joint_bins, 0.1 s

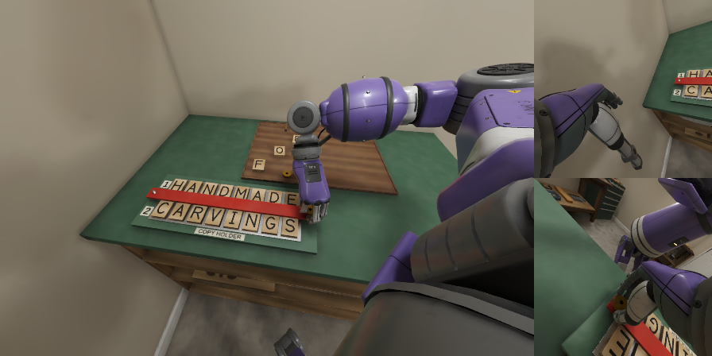R joints 121 82 -109 121 117 -90 -114, 275 -300 56, 0 1 -100, -86 52 1, 30, tips 13 24 124, 24 69 126, 6 69 125, -10 41 59. L joints 90 56 -30 132 66 -110 54, 445 221 247, 0 0 -100, -100 0 0, 96, tips 15 12 123, 21 -106 124, 4 -106 125, -13 -107 122. Torso joints 416. Base. Head -40 47. Camera 153 -51 446, 52 -44 -73, -64 -76 0

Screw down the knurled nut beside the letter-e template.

125 118 130 132 118 115 108 78 128 128 128 128 128 127 128 128 128 128 128 130 128 128 128 128 128 128 128 255 128 128 128 128 128 128 128 128 128 128 128 128 128 128 128 128 128 128
